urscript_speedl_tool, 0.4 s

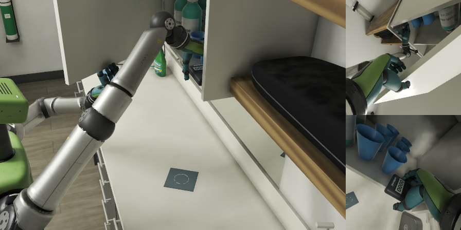R 96 552 1131, 14 99 7, 94 -15 31, 83, tips 15 -2 124, 21 96 125, 4 97 125, -12 97 122, -28 99 105. L -220 584 1244, -6 -100 -8, -83 1 55, 38, tips 15 -20 124, 21 -73 125, 4 -73 125, -12 -74 122, -27 -76 109. Camera 2072, 1 53 85, 100 -1 0

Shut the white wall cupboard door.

speedl(in_tool([-0.002, -0.007, -0.002, 0.02, 0.00, 0.04]), a=5) # right
rq_move(71) # right
set_thumb([0.000, 0.020, 0.000]) # right
set_index([0.000, -0.002, 0.000]) # right
set_middle([0.000, -0.016, 0.000]) # right
set_ring([0.000, -0.017, 0.000]) # right
set_little([0.000, -0.004, 0.002]) # right
speedl(in_tool([0.000, 0.000, 0.000, 0.00, 0.00, 0.00]), a=5) # left
rq_move(155) # left
set_thumb([0.000, 0.000, 0.000]) # left
set_index([0.000, 0.000, 0.000]) # left
set_middle([0.000, 0.000, 0.000]) # left
set_ring([0.000, 0.000, 0.000]) # left
set_little([0.000, 0.000, 0.000]) # left
